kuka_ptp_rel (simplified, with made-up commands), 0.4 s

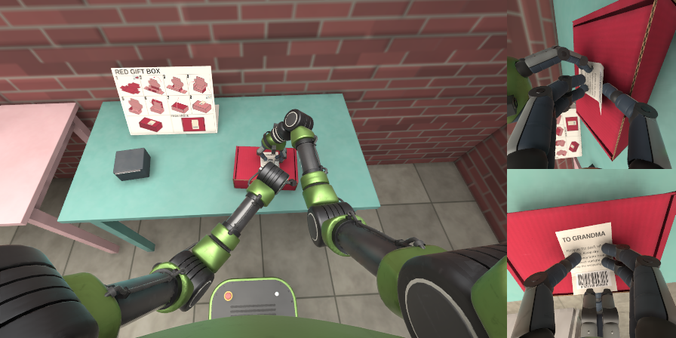R joints -6 24 70 40 -86 101, 616 -96 96, 1 2 -100, -9 -100 -2, 29, tips 0 -24 145, 12 23 145, -12 22 146. L joints -41 10 87 -8 -84 31, 559 -95 113, 81 -14 -57, -57 9 -82, 23, tips 0 23 146, 12 -17 146, -12 -17 146. Torso joints 736. Base. Camera 97 -4 906, 50 -2 -86, -4 -100 0

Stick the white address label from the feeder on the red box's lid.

R: PTP_REL {A1 0.00, A2 -0.12, A3 0.24, A4 0.00, A5 -0.07, A6 0.05}
R: GRIP(32.1)
R: SET_index({index_x 0.0, index_y 0.2, index_z 1.1})
R: SET_middle({middle_x 0.0, middle_y 1.7, middle_z 1.1})
L: PTP_REL {A1 -0.55, A2 -0.82, A3 1.05, A4 -0.22, A5 -0.16, A6 0.53}
L: GRIP(20.7)
L: SET_thumb({thumb_x 0.0, thumb_y -1.5, thumb_z -0.1})
